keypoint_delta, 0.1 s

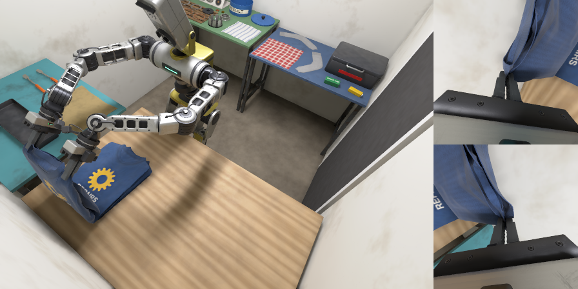R -611 726 492, -46 57 -68, -32 -82 -47, 6. L -444 725 378, -46 56 -69, 31 83 47, 5. Base. Camera 1841, 7 80 60, 100 -8 0

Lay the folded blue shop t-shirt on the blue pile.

R505502507504505504500498499 L504504508501497498503506502 B500500500
